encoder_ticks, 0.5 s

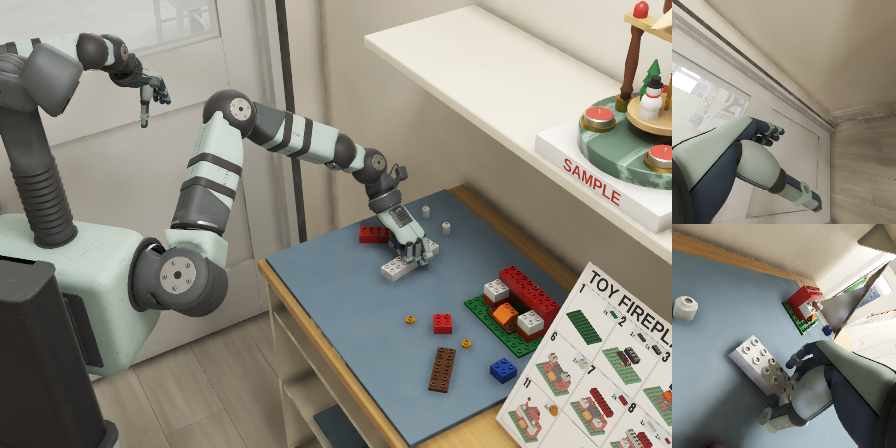R joints 128 -6 -44 98 1 -45 94, 410 -501 26, -1 -1 -100, -55 -84 1, 27, tips 13 12 91, 13 66 91, 5 37 63, -8 34 56. L joints 155 10 53 93 57 -26 -8, 516 59 234, 0 0 -100, -100 0 0, 81, tips 13 10 103, 18 -89 104, 3 -89 105, -11 -90 102. Torso joints 648. Base. Camera -806 -761 1063, 75 25 -61, 28 -96 -5
3502,1984,1545,3165,2062,1541,3116,27,13,12,91,13,66,91,5,37,63,-8,34,56,3813,2160,2650,3112,2693,1756,1958,81,13,10,103,18,-89,104,3,-89,105,-11,-90,102,648,0,0,2048

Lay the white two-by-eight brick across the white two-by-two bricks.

3502,1984,1545,3165,2062,1541,3116,1,14,21,91,14,58,91,5,37,63,-8,34,56,3812,2160,2650,3111,2693,1756,1958,81,13,10,103,18,-89,104,3,-89,105,-11,-90,102,648,0,0,2048
